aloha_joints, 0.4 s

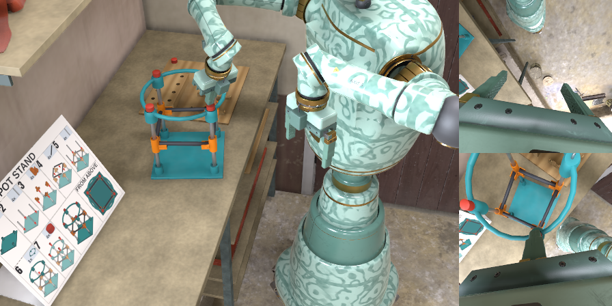R joints 103 26 -96 112 -137 131 114, 403 -138 278, 10 -33 -94, -97 -23 -2, 0. L joints 147 60 -119 131 154 -107 111, 310 253 379, 1 0 -100, -23 97 0, 110. Torso joints 416. Base. Camera 807 1109 1228, -26 -71 -66, -93 37 -4
[2.567, 1.052, -2.085, 2.288, 2.693, -1.872, 1.940, 1.00, 1.805, 0.461, -1.675, 1.961, -2.398, 2.282, 1.985, 0.00, 0.416, 0.000, 0.000, 0.000]

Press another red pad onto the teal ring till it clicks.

[2.571, 1.049, -2.083, 2.284, 2.700, -1.875, 1.940, 1.00, 1.817, 0.468, -1.679, 1.956, -2.381, 2.288, 1.964, 0.36, 0.415, 0.000, 0.000, 0.000]
